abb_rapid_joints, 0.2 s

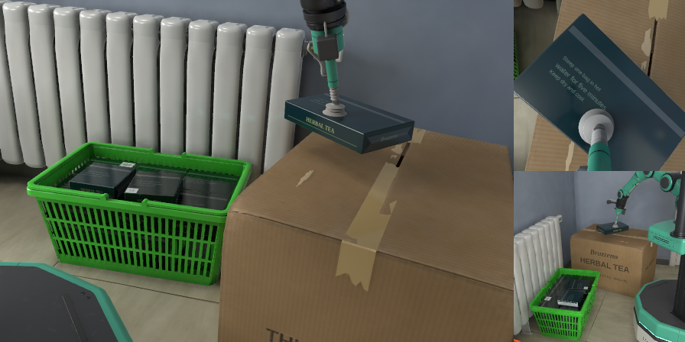R joints -2 56 1 74 1 30 132, 695 22 519, 34 2 -94, 71 -67 24, 0. Torso joints 363. Camera 103 -576 758, 53 75 -40, 83 -55 7
MoveAbsJ [-1.7,55.9,0.6,73.6,1.2,30.2,132.4], vmax, fine, tool0;
g_MoveTo 0.0;
Set_torso [363.2];

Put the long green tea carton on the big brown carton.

MoveAbsJ [1.9,61.7,-0.7,66.4,0.2,31.6,134.3], vmax, fine, tool0;
